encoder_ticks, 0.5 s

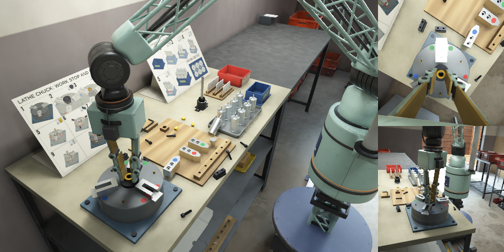R joints -55 48 76 0 56 121, 562 756 118, -1 0 -100, -92 -40 1, 26. Torso joints 77. Base. Camera 94 1133 701, 45 -67 -58, -83 -56 1
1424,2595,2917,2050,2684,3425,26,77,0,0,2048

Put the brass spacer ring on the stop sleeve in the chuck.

1424,2598,2919,2050,2680,3425,15,77,0,0,2048
